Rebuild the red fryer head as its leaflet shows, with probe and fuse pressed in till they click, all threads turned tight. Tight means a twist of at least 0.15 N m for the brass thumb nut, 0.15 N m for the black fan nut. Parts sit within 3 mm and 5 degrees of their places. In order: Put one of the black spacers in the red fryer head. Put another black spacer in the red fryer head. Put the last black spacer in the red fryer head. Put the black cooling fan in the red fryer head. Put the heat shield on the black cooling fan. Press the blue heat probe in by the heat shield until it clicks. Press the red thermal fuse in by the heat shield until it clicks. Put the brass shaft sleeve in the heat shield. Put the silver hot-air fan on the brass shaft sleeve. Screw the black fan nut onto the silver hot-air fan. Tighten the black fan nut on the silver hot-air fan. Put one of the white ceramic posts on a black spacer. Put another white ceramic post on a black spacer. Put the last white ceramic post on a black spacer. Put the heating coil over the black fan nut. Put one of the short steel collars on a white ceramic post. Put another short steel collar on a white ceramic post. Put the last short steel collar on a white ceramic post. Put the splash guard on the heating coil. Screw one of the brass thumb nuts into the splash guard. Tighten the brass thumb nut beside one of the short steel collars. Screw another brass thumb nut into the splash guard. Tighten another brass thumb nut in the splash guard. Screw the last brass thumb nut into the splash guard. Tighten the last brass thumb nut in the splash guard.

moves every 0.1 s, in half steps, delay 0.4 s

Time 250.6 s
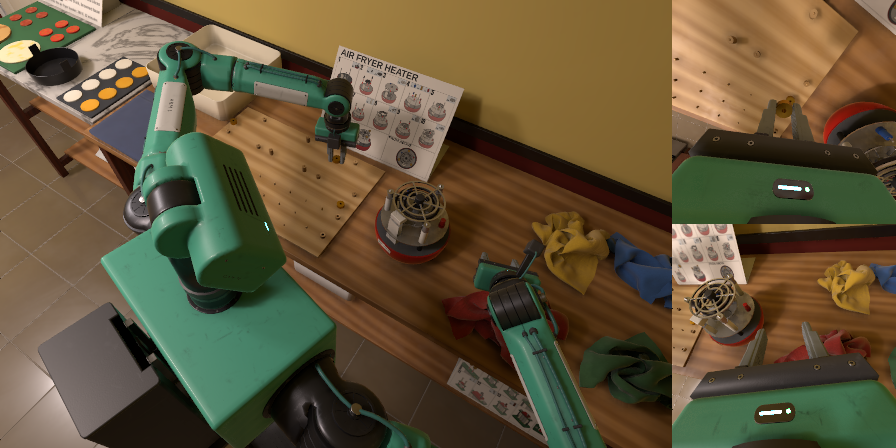C554 R589696367523559577596500471052e591674234 L506717460499600500598501481023e417647468

L594470459500476500500e601486475
L596472457501476499500e601486469
L596474457500474497500e600492465
L596476457500474497500e600496459
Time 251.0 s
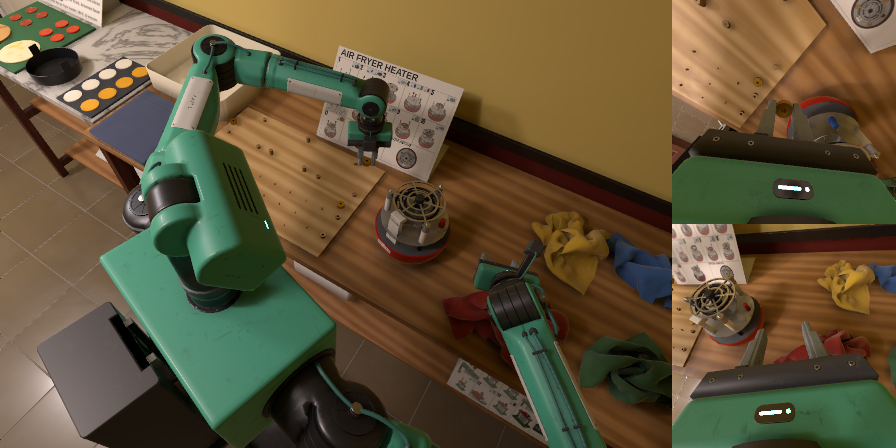C554 R589696367523559577596500471052e591673234 L530710450500600500600500502023e439642465

L596482460500474500500e599498452
L593486460500476500500e597498446
L580496464501478499500
L561508472500482497500
